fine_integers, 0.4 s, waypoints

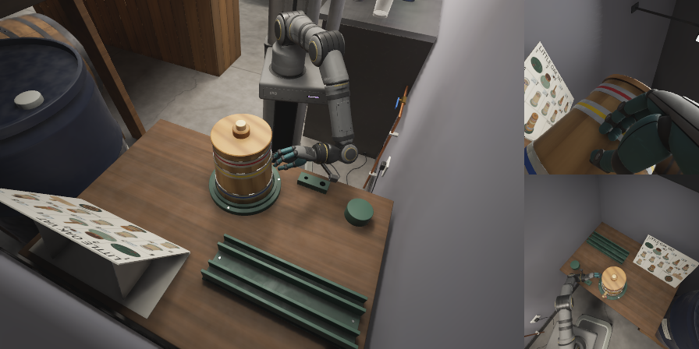R 556 13 913, 27 -82 -50, 16 -48 86, 20, tips 13 24 104, 20 54 105, 5 57 106. Base. Camera 1113 24 1557, -62 -7 -78, -13 99 2
55603,1330,91308,20782,3312,1891,1972,1288,2363,10436,2019,5439,10517,524,5749,10588,0,0,0

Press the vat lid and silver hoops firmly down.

55506,2794,91847,20740,3305,1907,2511,1293,2355,10438,2019,5461,10522,632,6738,10825,-5,-11,3
